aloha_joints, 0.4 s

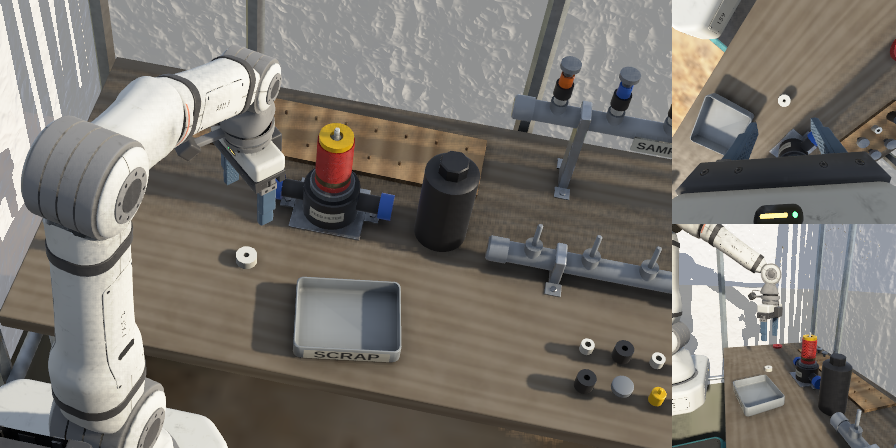R joints 13 0 122 0 58 -149, 421 -82 152, 0 -1 -100, 69 73 -1, 76. Torso joints 371. Camera -530 -320 1354, 61 7 -79, 19 -98 6
[0.221, -0.001, 2.137, -0.007, 1.007, -2.601, 0.69, 0.371]

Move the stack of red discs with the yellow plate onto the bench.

[0.265, 0.029, 1.893, -0.012, 1.223, -2.001, 0.69, 0.371]
